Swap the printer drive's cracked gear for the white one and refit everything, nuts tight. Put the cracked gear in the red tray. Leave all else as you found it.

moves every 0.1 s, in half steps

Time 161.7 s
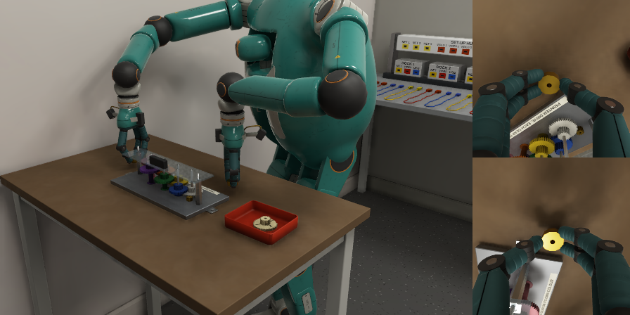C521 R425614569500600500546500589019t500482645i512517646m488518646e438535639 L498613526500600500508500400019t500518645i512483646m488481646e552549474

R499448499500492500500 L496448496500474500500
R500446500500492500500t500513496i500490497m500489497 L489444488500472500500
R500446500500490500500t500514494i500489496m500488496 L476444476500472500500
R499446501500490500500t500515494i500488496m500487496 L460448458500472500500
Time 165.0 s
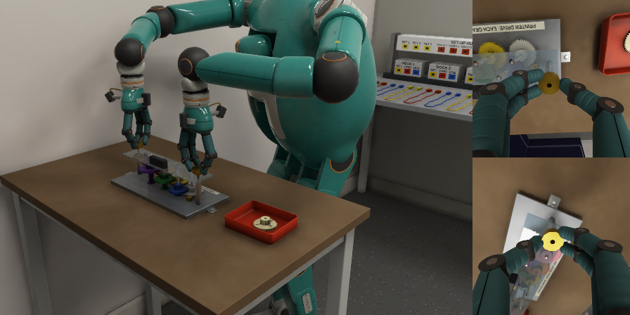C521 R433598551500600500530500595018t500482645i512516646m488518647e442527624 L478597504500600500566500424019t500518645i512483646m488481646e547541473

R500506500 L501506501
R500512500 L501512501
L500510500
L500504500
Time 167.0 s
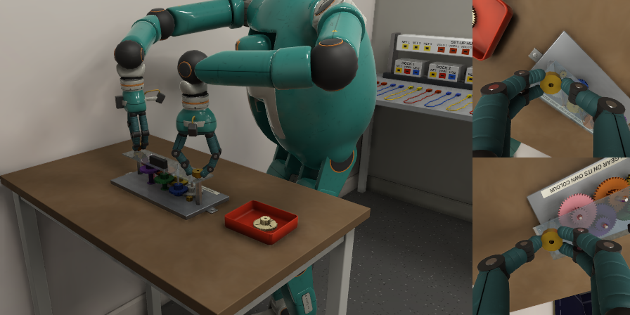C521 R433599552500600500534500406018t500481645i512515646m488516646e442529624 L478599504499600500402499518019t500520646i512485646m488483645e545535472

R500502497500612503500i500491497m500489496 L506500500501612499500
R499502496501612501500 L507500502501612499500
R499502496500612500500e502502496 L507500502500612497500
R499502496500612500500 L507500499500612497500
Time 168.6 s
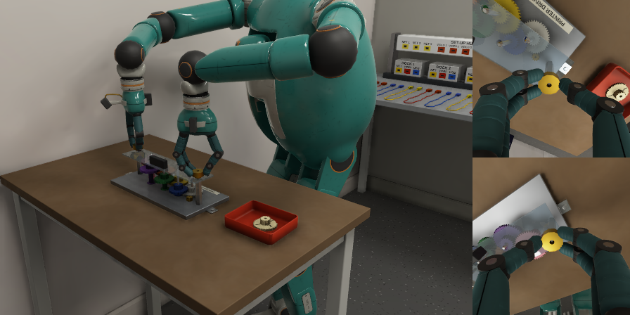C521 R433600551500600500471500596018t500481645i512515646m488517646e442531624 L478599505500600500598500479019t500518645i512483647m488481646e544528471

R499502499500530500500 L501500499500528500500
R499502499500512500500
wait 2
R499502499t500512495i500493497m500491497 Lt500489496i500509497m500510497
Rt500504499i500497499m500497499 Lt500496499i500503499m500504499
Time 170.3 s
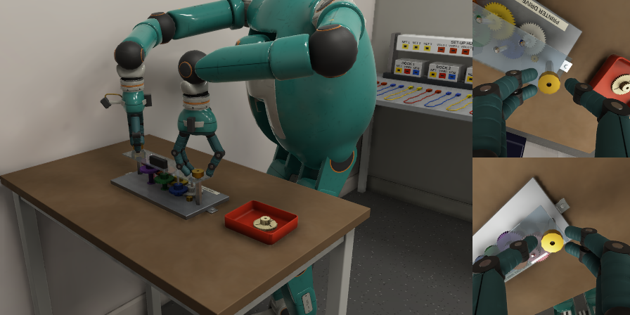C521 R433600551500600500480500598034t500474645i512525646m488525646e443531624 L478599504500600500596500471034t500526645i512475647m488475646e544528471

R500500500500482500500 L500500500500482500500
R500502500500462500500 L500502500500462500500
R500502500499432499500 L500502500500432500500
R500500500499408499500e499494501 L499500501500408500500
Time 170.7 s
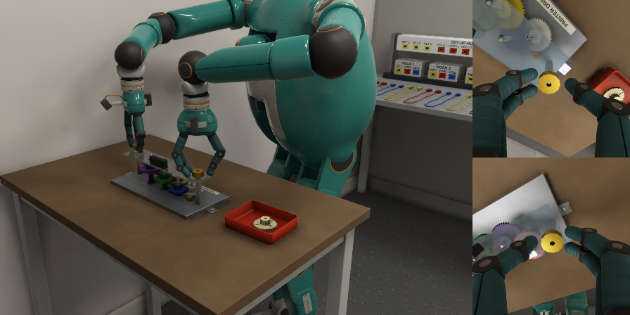C521 R433600551500600500452500588034t500474645i512525646m488525646e443532624 L478599504500600500600500500034t500526645i512475647m488475646e545529471

R500500500500398500500 L499500501500400500500
R500500500500396500500 L500500500499398499500
R501502501499396499500 L500500500497396500500
R501500501499396499500e497494503 L500500500499396501500e500500500
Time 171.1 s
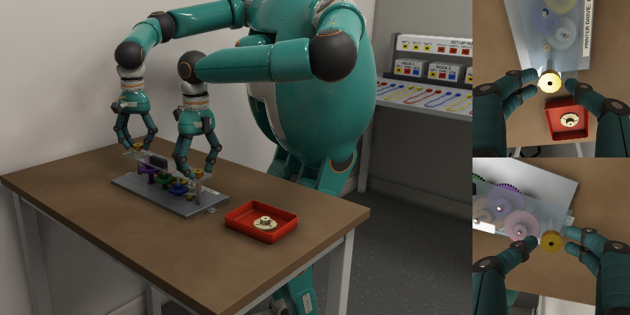C521 R433600551500600500408500538034t500474645i512525646m488525646e442531624 L478599504500600500579500562034t500526645i512475647m488475646e544530471

R500500500499394499500 L500502500500396500500
R500500500500394500500 L500500500500396500500
R500500500500396500500 L500500500500396500500
R500500500499396499500e499492501 L500500500497396500500
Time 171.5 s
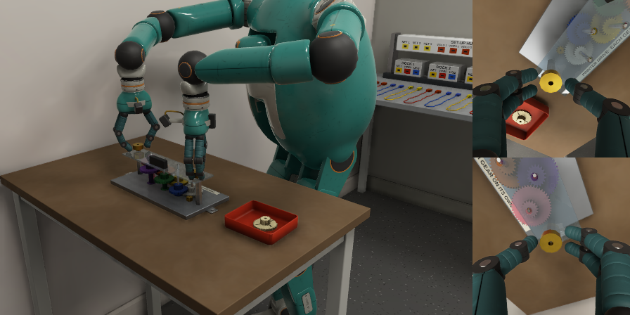C521 R433600551500600501412500453034t500474645i512525646m488525646e442530624 L478599505500600501503499600034t500526645i512475647m488475646e545531471

R500500500499396499500 L500500500497396500500
R500500500499396499500 L499500501500398500500
R500500500499396499500 L500500500500396500500
R500500500500396500500e500494500 L500502500499396501500
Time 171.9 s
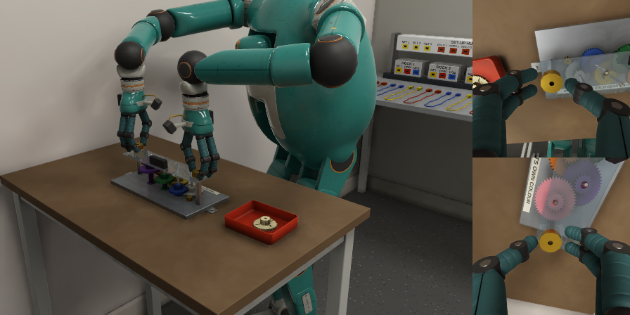C521 R433600551500600500471500404034t500474645i512525646m488525646e442530624 L478599504500600500432500573034t500526645i512475647m488475646e545533471

R500500500499396501500 L499500501499396501500
R499500501497394500500 L499500501500396500500
R499500501499394499500 L500500500499396499500
R500500500500396500500e503494497 L500500500499396499500e499502501
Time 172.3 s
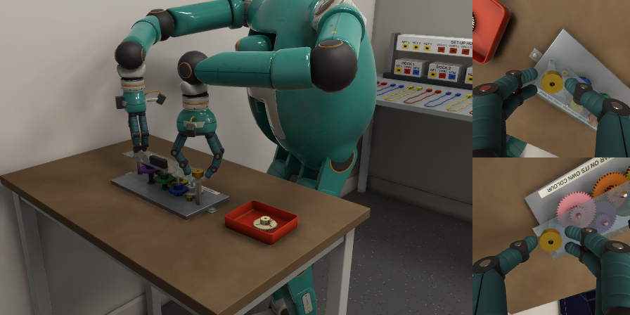C521 R433600551500600500548500412034t500474645i512525646m488525646e442529624 L478599505500600500400500504034t500526645i512475647m488475646e545535472

R500500500500396500500 L499500499499398501500
R500500500500396500500 L499500499499398501500
R501502501500396500500 L500502500500396500500
R500500500499396499500e499494499 L500500500500396500500
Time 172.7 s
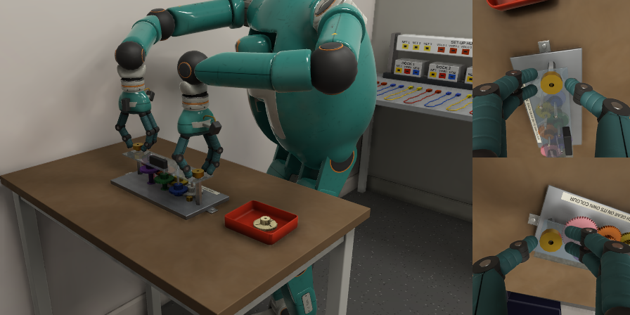C521 R433600551500600500596500471034t500474645i512525646m488525646e442529624 L478599504500600500426500433034t500526645i512475647m488475646e545537472

R500500500499396499500 L500500500499396499500
R500500500500396500500 L501500501499396499500
R501500501500394500500 L500500500499396501500
R500500500499394499500 L500500500499396501500
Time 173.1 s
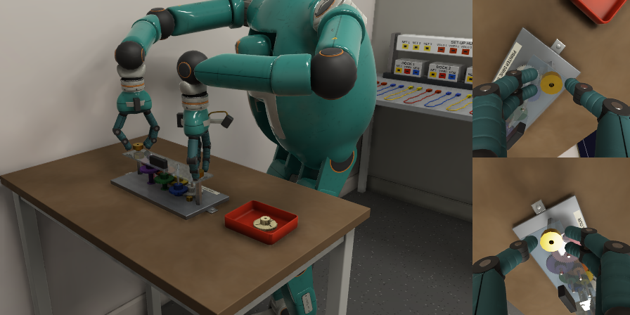C521 R433600551500600500588500547034t500474645i512525646m488525646e442528624 L478599504500600500495500400034t500526645i512475647m488475646e546539472

R500500500499396499500e500494500 L499500501500396500500
R500500500500400500500 L499500501500402500500
R500498500499420501500 L500500500500422500500
R501502501500446500500 L500500500500446500500
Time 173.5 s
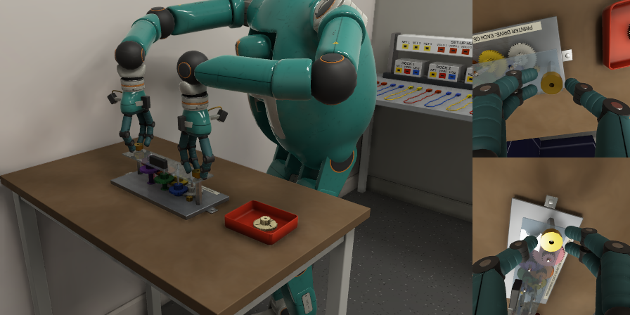C521 R433600551500600500536500593034t500474645i512525646m488525646e442528624 L478599505500600500560500420034t500526645i512475647m488475646e546542473

R500500500500474500500 L500500500500472500500
R500500500
hold
R500500500500500500500
hold
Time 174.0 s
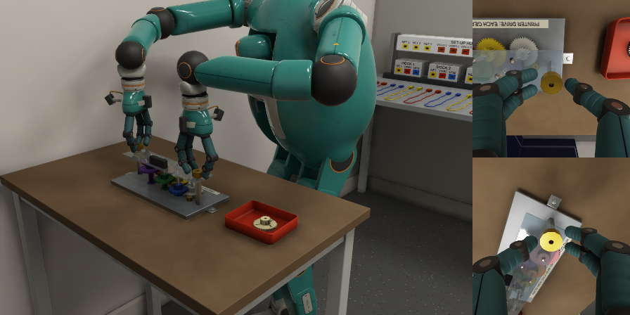C521 R433600551500600500525500597034t500474645i512525646m488525646e442528624 L478599505500600500570500428034t500526645i512475647m488475646e546542473

Rt500504500i500497500m500496500 Lt500496500i500505500m500503500
Ri500496500 Lt500495500m500504500
Rt500504500i500496500m500495500 Li500505500
Rt500504500i500496500m500495500 Lt500495500i500505500m500504500
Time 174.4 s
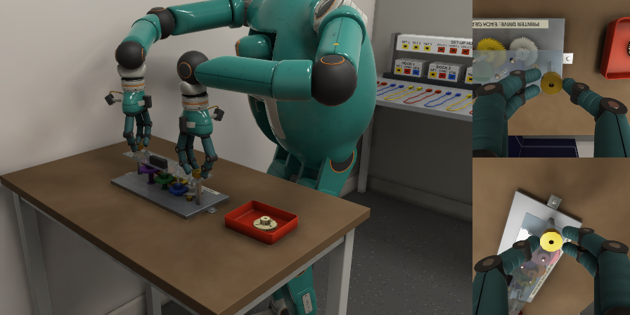C521 R433600551500600500525500597027t500478645i512521646m488521646e442528624 L478599505500600500570500428026t500522645i512480647m488478646e546542473

Rt500504500i500496500m500496500 Lt500498500i500505500m500504500
Rt500499500i500496500m500496500 Lt500501500i500505500m500504501
Rt500499500i500496500m500496500 Lt500501500i500506500m500504501
Ri500499500m500495500 Li500501500m500504500
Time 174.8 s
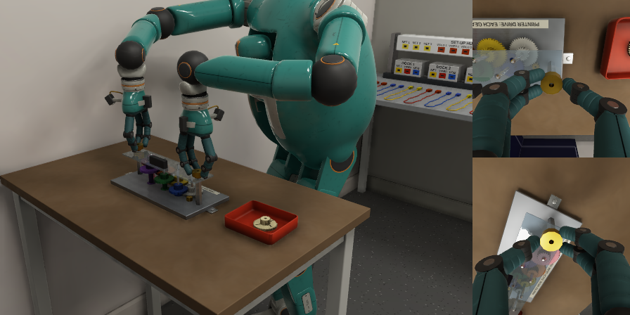C521 R433600551500600500525500597023t500477646i512518646m488517647e442528624 L478599505500600500570500428022t500522646i512484647m488482647e546542473

Ri500501500m500495500 Lm500506500
Rt500505499i500498499m500498499 Lt500496499i500504499m500503499
Rt500511497i500493498m500494498 Lt500490497i500509497m500506498
Rt500515495i500489497m500491496 Lt500485494i500513495m500510495
R500500500500504500500i500490497m500490496 L500500500499504499500t500488496i500510497m500509497
R499500501500518500500t500514495i500489497m500489496 L500500500500518500500i500510497m500509497
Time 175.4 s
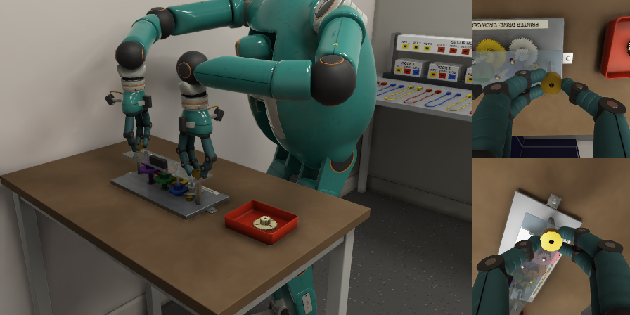C521 R433600551500600500528500596019t500480645i512517646m488515646e442528624 L478599505500600500568500426018t500520645i512486647m488484646e546542473

R499500501500538500500m500489496 L500500500500538500500
R499500501500568500500t500515494i500489496e500496500 L500500500500568500500
R500500500500592500500i500489496m500489496 L500500500500592500500
R500500500501602501500i500488496 L500500500500602500500
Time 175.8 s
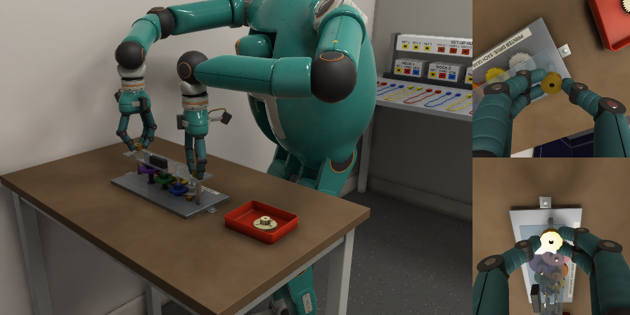C521 R433600551500600500574500568019t500480645i512516646m488515646e442528624 L478599505500600500519500402018t500520645i512486647m488484646e546541473

R500500500501604501500t500516494m500488496 L500500500500604500500
R499500501500604500500e499498501 L499500499501604499500
R499500501500604500500 L499500499501604499500
R500500500500606500500 L500500500501604501500
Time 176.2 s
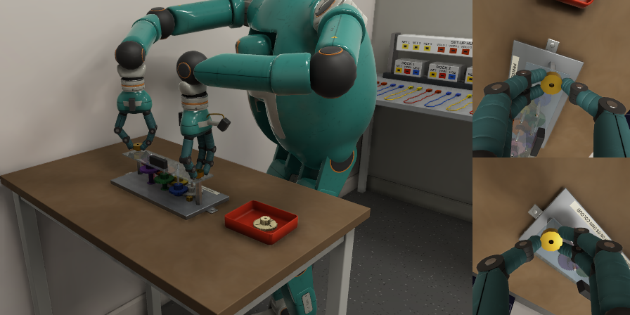C521 R433600551500600500600500506019t500480645i512516646m488515646e442528624 L478599505501600500453500412018t500520645i512486647m488484647e545538472

R501500501500606500500 L499500501501606501500t500487495i500511495m500510496
R501500501503604500500e500498500 L499500501500606500500t500489496i500510496m500509497
R501500501503604500500 L499500501501604499500t500488496
R501500501500604500500 L499500501503604500500t500486495i500512495m500510496e497484497
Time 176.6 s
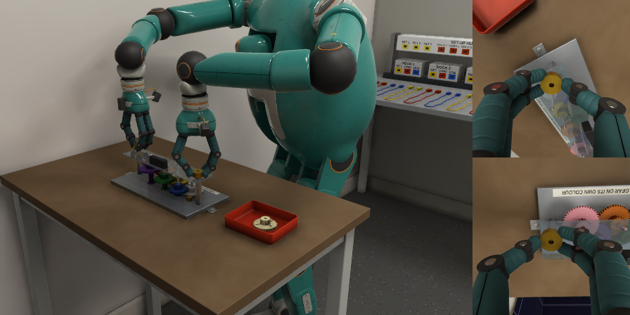C521 R433600551500600500574500433019t500480645i512516646m488515646e442528624 L478599504500600500404500471018t500520645i512486647m488484647e545536472

R501500501500604500500 L499500501501606501500t500485494i500513495m500512496
R501500501500606500500 L500500503500606500500t500487495i500512495m500511496
R503500500501606501500e501498499 L500500503500604500500t500485495i500513495m500512496
R503500500503604500500 L500500503503604500500t500484494i500514494m500512495
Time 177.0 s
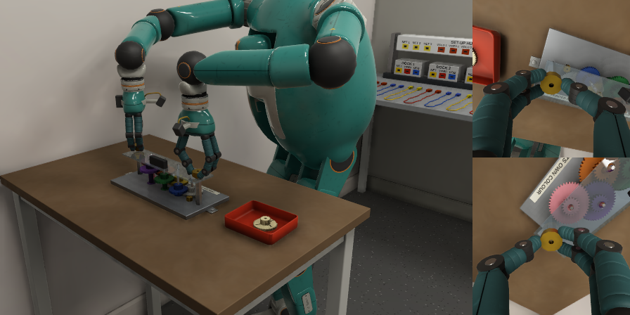C521 R433600551499600500495500400019t500480645i512516646m488515646e442529625 L478599504500600499417500556017t500520645i512486647m488484647e545533472

R503500500501604499500 L500500503503606500500
R503500500500604500500 L500500503501606499500t500485494
R501500499500604500500e500498500 L500500503500604500500
R501500499500604500500 L501500501500604500500
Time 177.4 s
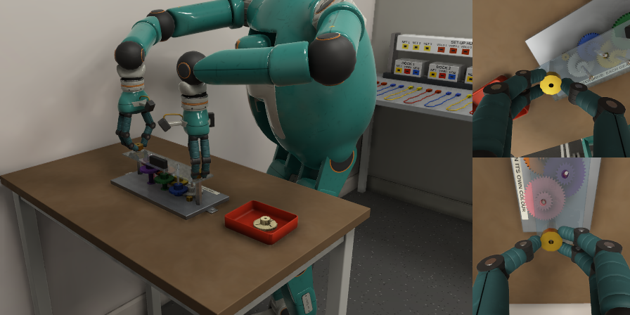C521 R433600552500600500426500432019t500480645i512516646m488515646e442530625 L477600504500600499481500598017t500519645i512486647m488484646e544532472

R501500499501606501500 L501500501503606500500
R501500499501606501500 L501500501501606499500
R501500499500604500500e500500500 L501500501501604499500
R501500499500604500500 L501500501501604499500
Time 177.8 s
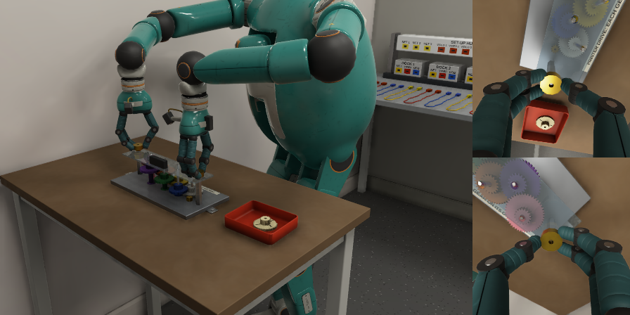C521 R433600552500600500400500495019t500480645i512516646m488515646e442530625 L477600505500600500548500588017t500519645i512486647m488484646e544531471

R501500499500604500500 L501500501501604499500
R500500497500604500500 L501500501501604499500
R499500499500606500500e500500497 L500500500503606500500
R499500499500606500500 L500500500503606500500
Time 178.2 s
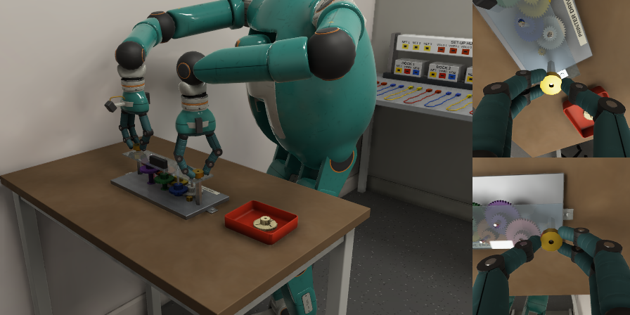C521 R433600552500600500433500574019t500480645i512516646m488515647e442531625 L478600505500600500598500518017t500520645i512486647m488484646e544530471

R499500499501600501500 L500500500500600500500
R499500499500578500500 L500500500500578500500t500487495i500512495m500511496
R499500499500554500500 L500500500500554500500t500489496i500510496m500509497
R499500499500528500500 L500500500500528500500
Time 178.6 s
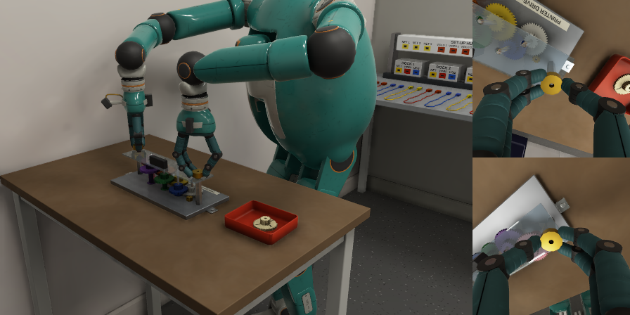C521 R433600552500600500478500598019t500480645i512516646m488515647e442532625 L478600505500600500594500467018t500520645i512486646m488484646e544529471

Li500509497m500508497
hold
R500500500500500500500
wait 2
Rt500512496i500490497m500491497 Lt500492497i500507497m500506498
Rt500504499i500497499m500497499 Lt500497499i500503499m500502499
Rt500499500i500501500m500501500 L500498500t500501500i500499500m500499500
Rt500498500i500502500m500502500 Lt500502500i500498500m500498500
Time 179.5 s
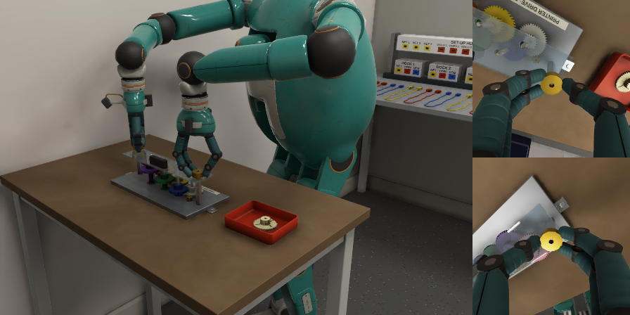C521 R433600552500600500480500598022t500478646i512518647m488516647e442532625 L478599505500600500594500466021t500522645i512485647m488483647e544529471

Rt500497500i500503500m500503500 Lt500503500i500497500m500497500
Rt500496500i500504500m500504500 Lt500504500i500496500m500496500
Rt500495500i500507500m500509500 Lt500505500i500489500m500492500
Rt500498500i500505500m500507500 Lt500502500i500491500
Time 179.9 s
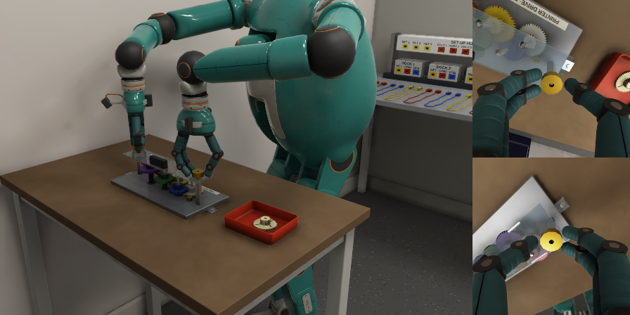C521 R433600551500600500480500598029t500475646i512522647m488520647e442532625 L478599505500600500594500466029t500526645i512480647m488479647e544529471

R500500500 Li500494500m500496500
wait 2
R500498500
R500498500500496500500 L500500500500498500500
R500500500500482500500 L500500500500482500500
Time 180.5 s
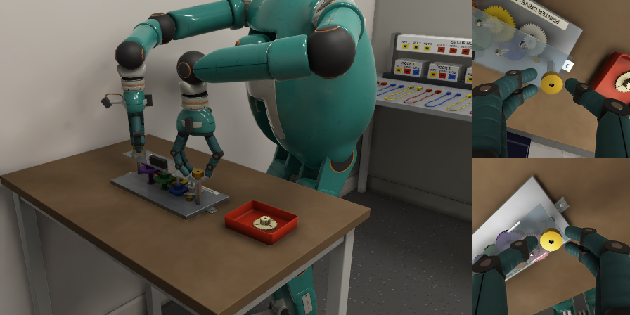C521 R433600551500600500479500598034t500474646i512525647m488525647e442532625 L478599505500600500594500467034t500526645i512475647m488475647e544529471

R500502500500462500500 L500502500500462500500
R500502500500432500500e499492499 L500502500500432500500e499498499
R500502500499408499500 L500500500500408500500
R499500499499398499500 L500500500500398500500
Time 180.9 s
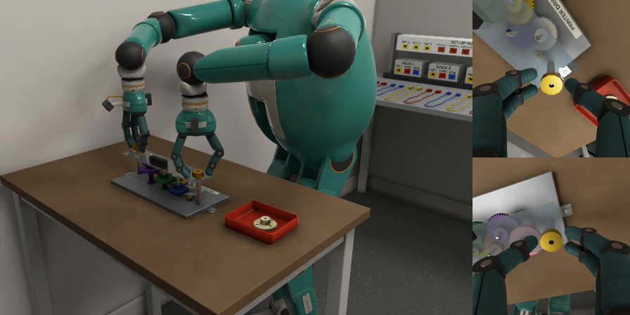C521 R433600551500600500436500577034t500474646i512525647m488525647e442531624 L478600505500600500599500514034t500526645i512475647m488475647e544529471

R500500500499396499500 L500500500499396499500
R500500500500396500500e500492500 L500500500497396500500
R500500500499396501500 L500500500499396501500
R500498500499394499500 L500500500500396500500
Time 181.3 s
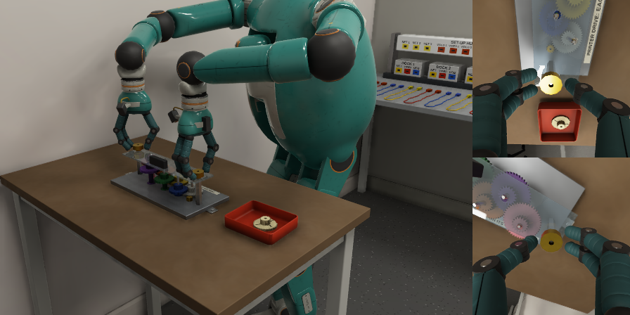C521 R433600551500600500401500510034t500474646i512525647m488525647e442530624 L478600505500600500561500579034t500526645i512475647m488475647e544530471

R500500500499394499500 L500500500500394500500
R500500500500396500500e500494500 L500500500499394501500
R499500501500396500500 L501500501497396500500
R500500500499396499500 L500500500500396500500
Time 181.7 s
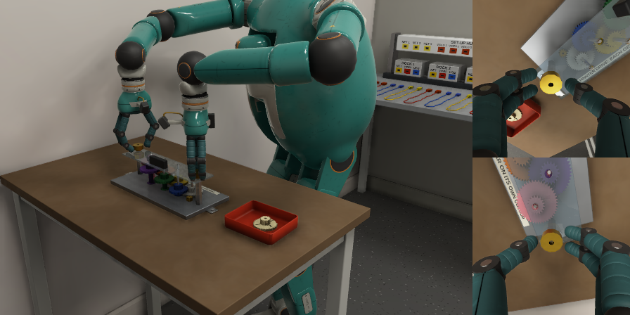C521 R433600551500600500423500436034t500474646i512525647m488525647e442530624 L478599505500600500486500599034t500526645i512475647m488475647e544532471

R500500500499396499500e500496500 L500502500500396500500
R500500500500396500500 L500500500499396499500
R500500500500396500500 L500498500497396500500
R500502500499394499500 L500500500499394501500e500502500
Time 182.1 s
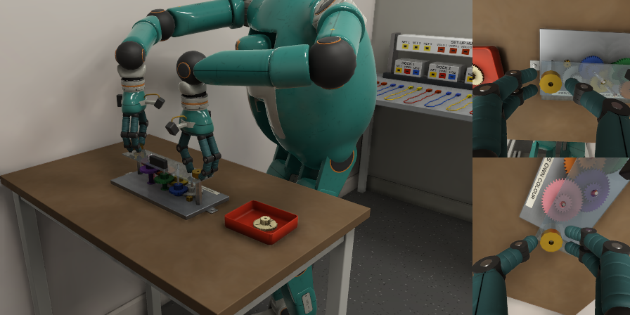C521 R433600552500600500490500401034t500474646i512525647m488525647e442529624 L478600505500600500420500561034t500526645i512475647m488475647e545534472

R500500500499394499500 L500500500499394501500
R500498500500396500500e499492499 L500500500500396500500
R500500500500396500500 L500500500500396500500
R500500500499396499500 L500500500499396499500
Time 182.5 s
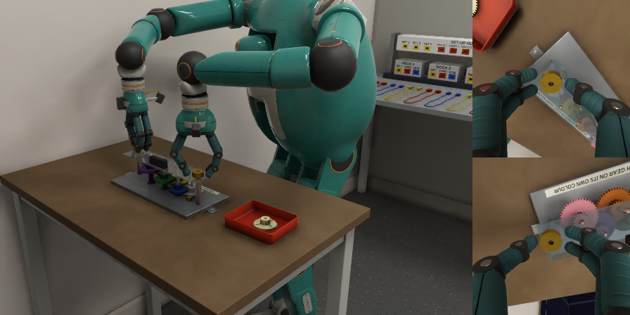C521 R433600551500600500564500423034t500474646i512525647m488525647e442529624 L478600505500600500401500486034t500526645i512475647m488475647e545535472

R500500500499396499500e500496500 L500500500499396499500
R499500501499394501500 L500500500499396501500
R500500500499394501500 L500500500499394501500
R500502500499396499500 L500502500500394500500
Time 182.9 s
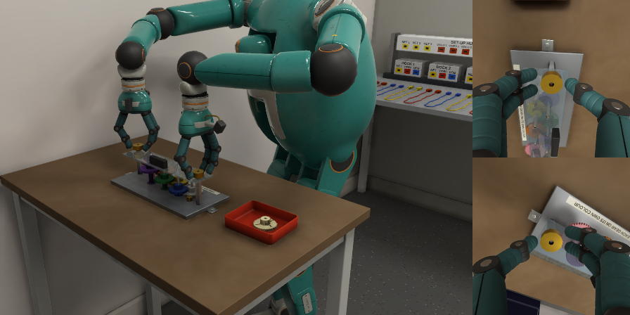C521 R433600552500600500600500491034t500474646i512525647m488525647e442528624 L478599505500600500440500420034t500526645i512475647m488475647e545537472

R500500500499396499500e500496497 L500500500499396499500
R500500500500396500500 L500500500499396499500
R500498500500394500500 L500500500499396501500
R500502500500394500500 L500502500499396501500
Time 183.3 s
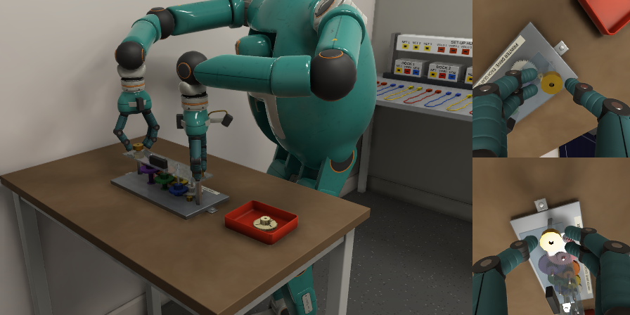C521 R433600552500600500577500564034t500474646i512525647m488525647e442528624 L478600505500600500514500401034t500526645i512475647m488475647e546540473

R500500500500400500500e499496499 L500500500500400500500
R500500500500422500500 L500500500500420500500e500502500
R500500500499446499500 L500500500500446500500
R500498500499472499500 L500498500500472500500
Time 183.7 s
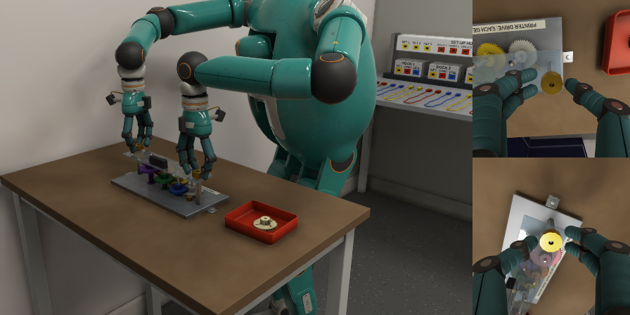C521 R433600551500600500528500596034t500474646i512525647m488525647e442528624 L477599505500600500567500426034t500526645i512475647m488475647e546541473

R500500500500492500500
hold
hold
Rt500505500i500495500m500495500 Lt500496500i500505500m500504500
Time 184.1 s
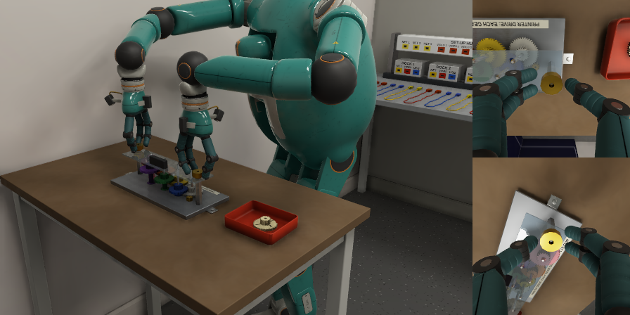C521 R433600551500600500524500597034t500474646i512525647m488525647e442528624 L478600505500600500570500429034t500526645i512475647m488475647e546541473

Rt500506500m500494500 Lt500495500i500506500m500505500
Ri500495500 Lt500495500m500505500
Rt500506500i500495500m500494500 Lt500495500i500506500m500505500
Rt500501500i500495500m500494500 Lt500501500i500506500m500505500
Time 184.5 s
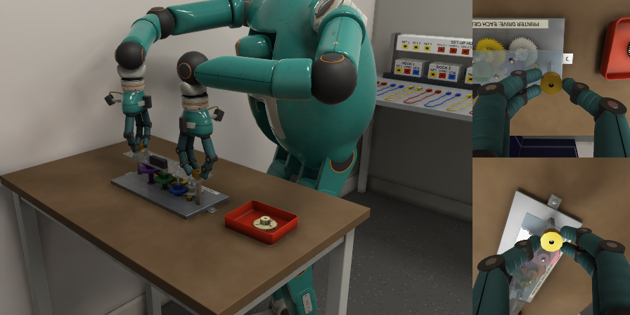C521 R433600551500600500524500597022t500480646i512519647m488518647e442528624 L478600505500600500570500428023t500522646i512481647m488481647e546541473

Ri500495500m500494500 Lt500501500i500506500m500505500
Rt500503499i500499499m500498499 Li500501500m500505500
Rt500510497i500496498m500495498 Lm500505500
Rt500516494i500492497m500491496 Lt500495499i500504499m500502499
Rt500519492i500488496m500488495 Lt500489496i500509497m500506497
Lt500487495i500511496m500508496
